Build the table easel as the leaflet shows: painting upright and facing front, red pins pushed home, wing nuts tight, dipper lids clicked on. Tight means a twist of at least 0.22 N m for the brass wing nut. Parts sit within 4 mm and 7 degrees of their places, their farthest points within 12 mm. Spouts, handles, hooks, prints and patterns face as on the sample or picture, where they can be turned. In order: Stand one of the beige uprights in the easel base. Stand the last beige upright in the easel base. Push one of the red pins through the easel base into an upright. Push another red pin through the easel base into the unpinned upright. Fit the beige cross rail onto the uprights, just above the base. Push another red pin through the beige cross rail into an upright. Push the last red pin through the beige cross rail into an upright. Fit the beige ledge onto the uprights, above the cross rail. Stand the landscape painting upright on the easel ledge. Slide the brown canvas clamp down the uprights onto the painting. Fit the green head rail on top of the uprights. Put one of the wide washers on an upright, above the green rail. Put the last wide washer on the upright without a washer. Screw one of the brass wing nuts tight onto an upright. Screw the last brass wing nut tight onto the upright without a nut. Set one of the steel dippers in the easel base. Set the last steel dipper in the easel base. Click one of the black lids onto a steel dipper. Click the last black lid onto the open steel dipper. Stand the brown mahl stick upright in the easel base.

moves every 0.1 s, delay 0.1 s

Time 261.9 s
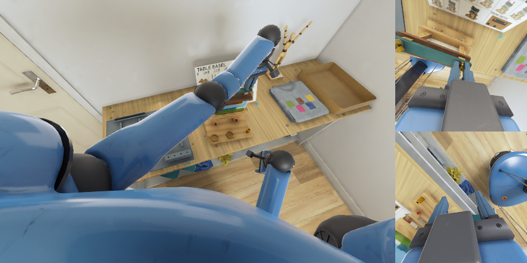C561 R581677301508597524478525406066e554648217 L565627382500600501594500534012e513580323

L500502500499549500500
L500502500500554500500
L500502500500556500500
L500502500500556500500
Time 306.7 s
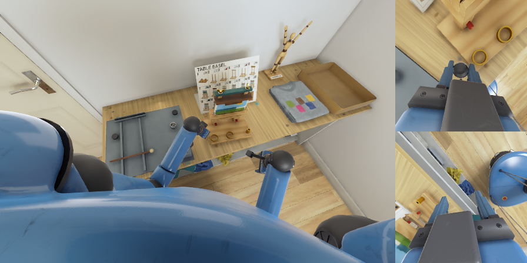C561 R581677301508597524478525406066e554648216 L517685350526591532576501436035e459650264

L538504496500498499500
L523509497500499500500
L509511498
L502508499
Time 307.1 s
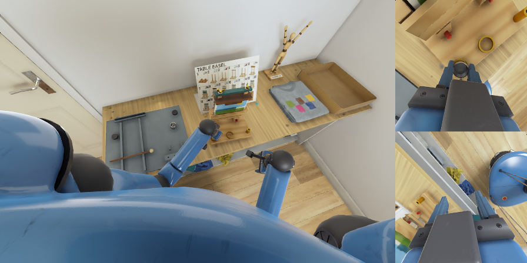C561 R581677301508597524478525406066e553648216 L530687348525591533578501438035e464649269

L500502500500500499500
hold
hold
L499502500500500501500
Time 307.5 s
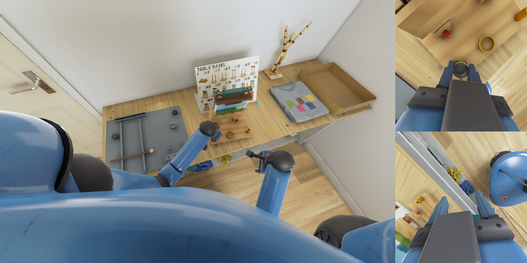C561 R581677301508597524478525406066e554648216 L531689348526591533578500438035e464649268

L499505501
L500506501
L500505500
L500505500
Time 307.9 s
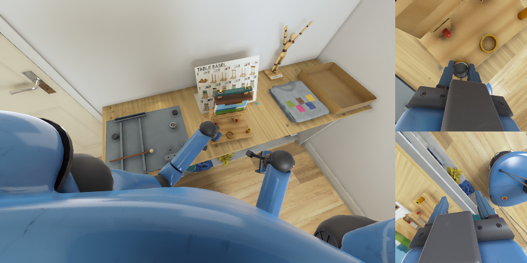C561 R581677301508597524478525406066e554648216 L530691348526591533578501438035e464649268

L500506500
hold
hold
L500501500500500500515
hold
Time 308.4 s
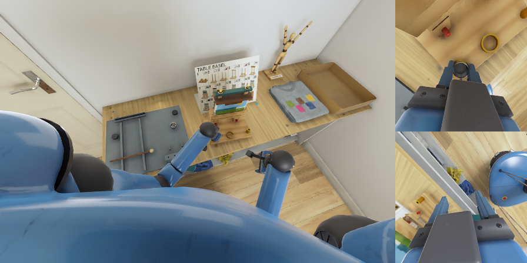C561 R581677301508597524478525406066e554648216 L530692348526591533578501438035e464649268

hold
hold
hold
L500499500
L500498499
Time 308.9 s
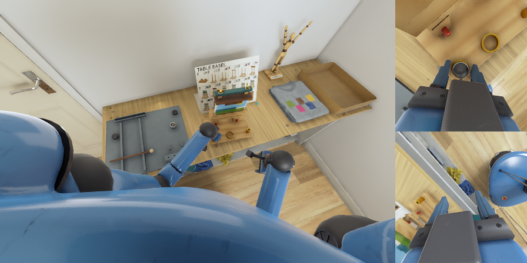C561 R581677301508597524478525406066e554648216 L530693348526591533578501438050e464649268

L500493499
L499486500
L497475501499500501500
L492469503499499501500
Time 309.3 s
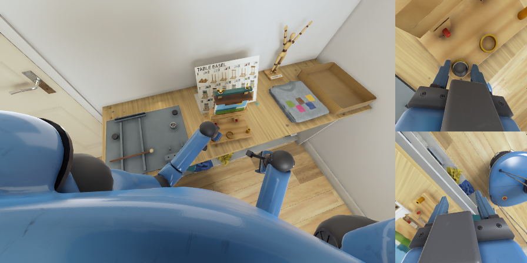C561 R581677301508597524478525406066e554648216 L530690348526591533578501438050e464649268

L477481509497499502500
L460498515495498504500
L451504518495498504500
L450504519496498504500
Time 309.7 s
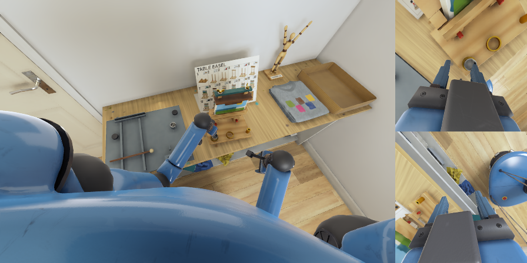C561 R581677301508597524478525406066e553648217 L520682352522593530579501439050e464649271

L450503518496498504500
L450501517496498503500
L449503516496498503500
L449505514496498503500
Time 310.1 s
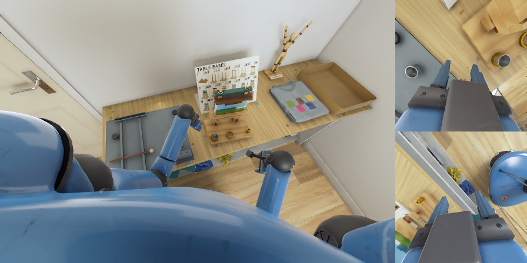C561 R581677301508597524478525406066e554648216 L498683360517596524581500441050e460648274

L448502513497498503500
L449499513497498502500
L455502512497499502500
L463506510498499502500
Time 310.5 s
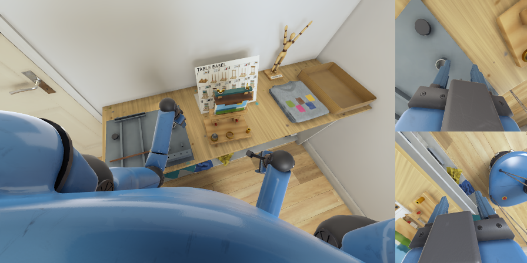C561 R581677301508597524478525406066e554648216 L475684366513597519583500444050e457648278

L478510506
L492512502
L499508500
hold
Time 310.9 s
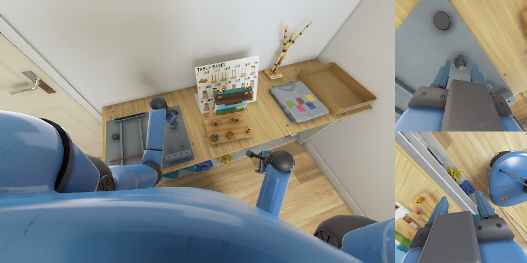C561 R581677301508597524478525406066e554648216 L465688368512598517583500444050e455647280

hold
hold
hold
L500503500
L501507501
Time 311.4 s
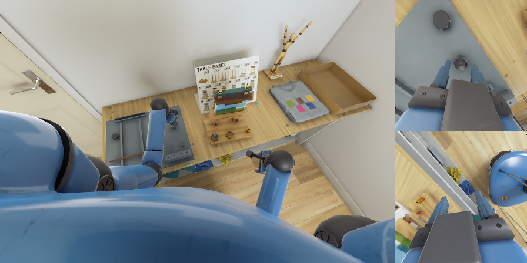C561 R581677301508597524478525406066e554648216 L465689369511598517583500444050e455647280

L501512501
L500515501
L500513501
L500508500
